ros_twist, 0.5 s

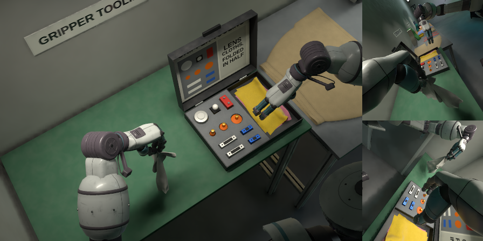R 609 37 236, 16 4 -99, -30 95 -1, 85, tips 21 4 153, 30 110 154, 6 110 154. L 544 486 293, 5 -17 -99, -45 88 -17, 0, tips 22 -51 151, 31 -67 154, 6 -65 152. Base. Camera -41 510 1490, 48 -10 -87, -27 -96 -4

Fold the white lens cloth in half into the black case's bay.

right_twist: {linear: {x: -0.067, y: 0.182, z: -0.003}, angular: {x: 0.11, y: -0.35, z: 0.00}}
right_gripper: {position: 0.064}
right_thumb: {thumb_x: 0.000, thumb_y: 0.012, thumb_z: 0.000}
right_index: {index_x: 0.000, index_y: -0.015, index_z: 0.000}
right_middle: {middle_x: 0.000, middle_y: -0.014, middle_z: 0.000}
left_twist: {linear: {x: 0.075, y: -0.013, z: 0.002}, angular: {x: 0.00, y: 0.02, z: 0.12}}
left_gripper: {position: 0.000}
left_thumb: {thumb_x: 0.000, thumb_y: 0.000, thumb_z: 0.000}
left_index: {index_x: 0.000, index_y: 0.000, index_z: 0.000}
left_middle: {middle_x: 0.000, middle_y: 0.000, middle_z: 0.000}
cmd_vel: {linear: {x: 0.000, y: 0.000}, angular: {z: 0.000}}
